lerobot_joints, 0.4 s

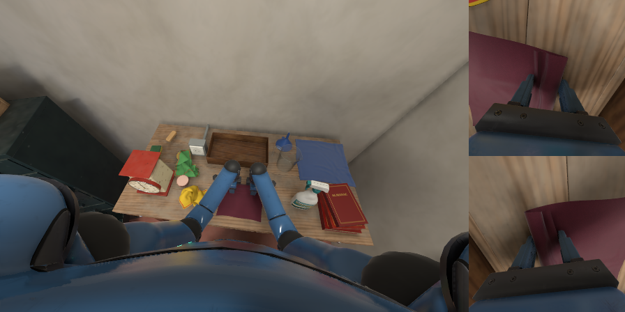R joints -23 8 83 0 -92 -68, 455 -60 14, 0 0 -100, -100 0 0, 46. L joints -23 8 83 0 -92 -67, 455 60 14, 0 0 -100, 100 0 0, 51. Torso joints 816. Base. Camera 101 8 870, 55 7 -83, 12 -99 0
{"right_j1.pos": -22.6, "right_j2.pos": 8.2, "right_j3.pos": 83.2, "right_j4.pos": 0.0, "right_j5.pos": -91.6, "right_j6.pos": -67.5, "right_grip.pos": 49, "left_j1.pos": -22.6, "left_j2.pos": 8.2, "left_j3.pos": 83.3, "left_j4.pos": -0.2, "left_j5.pos": -91.6, "left_j6.pos": -67.4, "left_grip.pos": 54, "t1.pos": 816.2, "forward.pos": 0.0, "left.pos": 0.0, "turn_left.pos": 0.0}

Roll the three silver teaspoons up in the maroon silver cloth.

{"right_j1.pos": -22.5, "right_j2.pos": 8.2, "right_j3.pos": 83.3, "right_j4.pos": 0.0, "right_j5.pos": -91.7, "right_j6.pos": -67.5, "right_grip.pos": 43, "left_j1.pos": -22.6, "left_j2.pos": 8.3, "left_j3.pos": 83.1, "left_j4.pos": -0.1, "left_j5.pos": -91.6, "left_j6.pos": -67.4, "left_grip.pos": 48, "t1.pos": 816.2, "forward.pos": 0.0, "left.pos": 0.0, "turn_left.pos": 0.0}
